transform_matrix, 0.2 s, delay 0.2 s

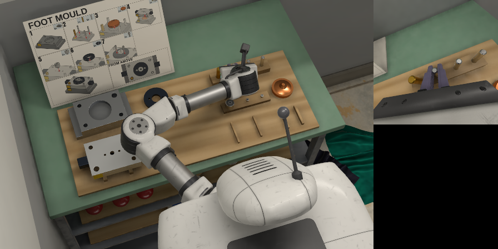R 810 -202 60, 71 -12 -70, -16 -99 0, 11. Base. Camera -196 278 1684, 46 -15 -88, -30 -95 1
matrix: 0.689 -0.164 0.706 0.810 -0.115 -0.986 -0.118 -0.202 0.716 0.000 -0.698 0.060; gripper: 0.011
base: 0.000 0.000 0.000

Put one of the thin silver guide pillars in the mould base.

matrix: 0.687 -0.163 0.708 0.811 -0.117 -0.987 -0.114 -0.199 0.717 -0.004 -0.697 0.108; gripper: 0.000
